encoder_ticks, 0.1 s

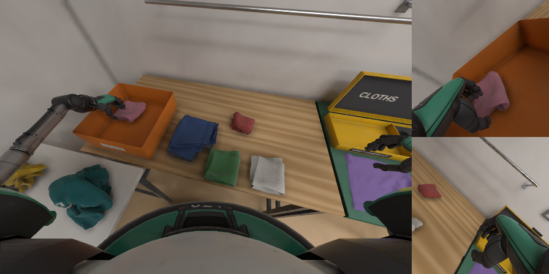R joints 35 137 -85 128 65 17 31, 265 -506 198, 25 0 -97, 97 -1 25, 35, tips 15 22 124, 21 72 126, 4 72 125, -12 72 122, -28 74 109. L joints 25 52 -21 74 66 -42 -16, 568 432 64, 12 -1 -99, -97 19 -12, 50, tips 15 -14 125, 21 -79 126, 4 -80 125, -12 -80 122, -28 -82 109. Torso joints 329. Base. Head 0 54. Camera 93 0 572, 54 0 -84, 0 -100 0
2449,3606,1083,3506,2785,2243,2395,35,15,22,124,21,72,126,4,72,125,-12,72,122,-28,74,109,2328,2639,1806,2890,2796,1565,1862,50,15,-14,125,21,-79,126,4,-80,125,-12,-80,122,-28,-82,109,329,0,0,2048,2048,2666

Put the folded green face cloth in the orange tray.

2449,3606,1084,3506,2785,2243,2395,35,15,21,124,21,72,126,4,72,125,-12,72,122,-28,74,109,2331,2652,1811,2913,2793,1547,1882,50,15,-14,125,21,-80,126,4,-80,125,-12,-80,122,-28,-82,109,329,0,0,2048,2048,2666
